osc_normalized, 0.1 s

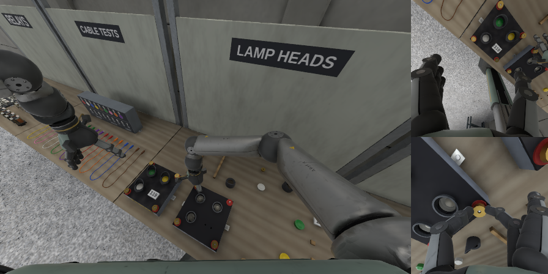R 459 46 82, 0 0 -100, 92 40 0, 18, tips 0 -19 144, 23 87 141, 0 17 145, -23 87 141. L 425 382 390, -1 0 -100, 17 -98 0, 126, tips 0 76 145, 23 -74 147, 0 -74 147, -23 -74 147. Base. Camera 136 2 801, 69 -1 -73, -1 -100 0

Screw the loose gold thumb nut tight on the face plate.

[0.000, 0.000, 0.000, 0.000, 0.000, 0.000, 0.95, 0.000, 0.000, 0.000, 0.000, -0.009, 0.005, 0.000, 0.000, 0.000, 0.000, 0.000, 0.000, 0.000, 0.000, 0.000, 0.000, 0.000, 0.000, -1.00, 0.000, 0.000, 0.000, 0.000, 0.000, 0.000, 0.000, 0.000, 0.000, 0.000, 0.000, 0.000, 0.000, 0.000, 0.000]
